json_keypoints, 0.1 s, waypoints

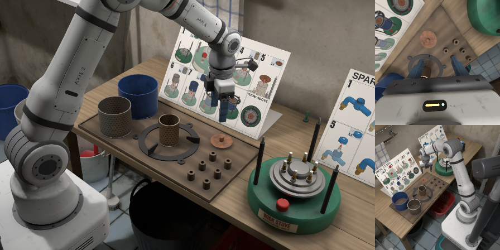R 577 -121 166, 0 -1 -100, -59 -81 0, 70. Base. Camera -295 -703 884, 63 50 -60, 64 -76 4
{"arm": {"points": [576.2, -119.7, 285.7, 603.3, -84.1, 165.5, 550.1, -157.2, 165.9]}, "base": [0.0, 0.0, 0.000]}

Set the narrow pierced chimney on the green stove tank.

{"arm": {"points": [535.7, -23.0, 276.7, 567.3, 18.2, 156.8, 506.9, -66.1, 156.7]}, "base": [0.3, 0.0, 0.000]}
